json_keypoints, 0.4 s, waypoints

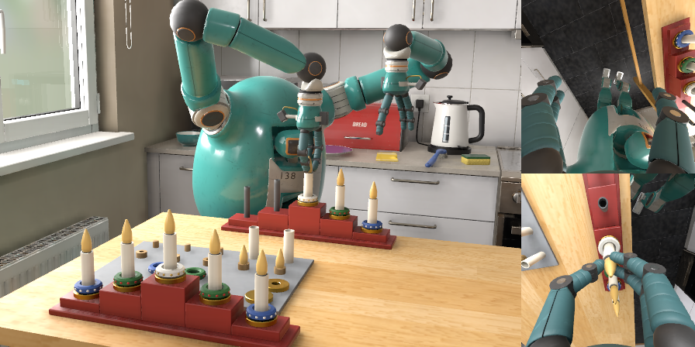R 348 -149 178, -1 0 -100, -48 88 1, 6, tips 0 -12 145, 12 10 146, -12 12 146. L 350 154 251, 1 0 -100, 19 -98 0, 126, tips 0 74 146, 12 -73 147, -12 -73 147. Base. Camera 1485 -1167 467, -78 60 -20, 61 79 1
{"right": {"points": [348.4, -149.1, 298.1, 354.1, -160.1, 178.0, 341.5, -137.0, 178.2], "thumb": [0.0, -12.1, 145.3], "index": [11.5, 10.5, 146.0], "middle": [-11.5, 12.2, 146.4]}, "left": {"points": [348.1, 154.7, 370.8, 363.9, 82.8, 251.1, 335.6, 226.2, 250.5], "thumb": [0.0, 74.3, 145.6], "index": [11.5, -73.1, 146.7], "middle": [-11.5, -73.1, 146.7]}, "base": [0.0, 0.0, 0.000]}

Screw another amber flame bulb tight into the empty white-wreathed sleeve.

{"right": {"points": [348.1, -149.0, 319.7, 355.3, -162.8, 199.6, 339.6, -133.8, 199.8], "thumb": [0.0, -16.5, 145.8], "index": [11.5, 14.3, 146.2], "middle": [-11.5, 16.1, 146.6]}, "left": {"points": [349.3, 154.8, 370.7, 361.2, 97.2, 250.8, 338.6, 212.0, 250.6], "thumb": [0.0, 58.2, 145.9], "index": [11.5, -52.8, 147.0], "middle": [-11.5, -52.8, 147.0]}, "base": [0.0, -0.1, 0.000]}
